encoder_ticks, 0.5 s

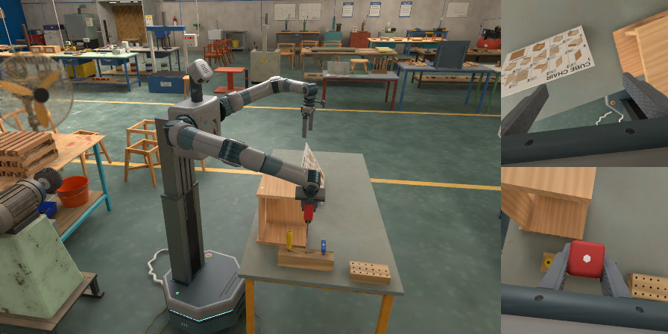R joints 97 26 -124 61 -34 63 89, 729 -154 327, -13 50 -86, 97 24 0, 42. L joints 111 65 -102 105 -80 95 40, 554 424 488, 0 0 -100, 0 -100 0, 128. Torso joints 889. Base. Camera 1045 -1527 1220, -37 82 -44, 92 40 -1
3153,2349,635,2746,1659,2762,3065,42,3313,2785,893,3245,1143,3127,2505,128,889,0,0,2048

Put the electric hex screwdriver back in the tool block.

3066,2325,644,2685,1651,2726,3026,32,3313,2786,893,3246,1143,3127,2505,128,889,0,0,2048
